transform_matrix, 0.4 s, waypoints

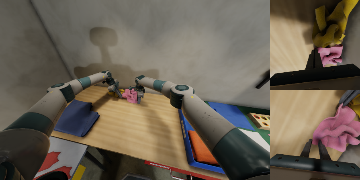R 735 81 16, 5 5 -100, 95 31 6, 31. L 751 262 43, 3 -38 -92, 100 -5 5, 3. Base. Camera 141 16 678, 75 12 -65, 16 -99 0
right matrix: -0.314 0.948 0.045 0.735 0.949 0.312 0.052 0.081 0.035 0.059 -0.998 0.016; gripper: 0.031
left matrix: 0.064 0.997 0.033 0.751 0.924 -0.047 -0.380 0.262 -0.377 0.055 -0.925 0.043; gripper: 0.003
base: 0.000 0.000 0.000

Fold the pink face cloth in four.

right matrix: -0.315 0.948 0.044 0.735 0.948 0.313 0.051 0.081 0.034 0.058 -0.998 0.015; gripper: 0.033
left matrix: 0.063 0.997 0.033 0.751 0.924 -0.046 -0.379 0.262 -0.376 0.054 -0.925 0.043; gripper: 0.000
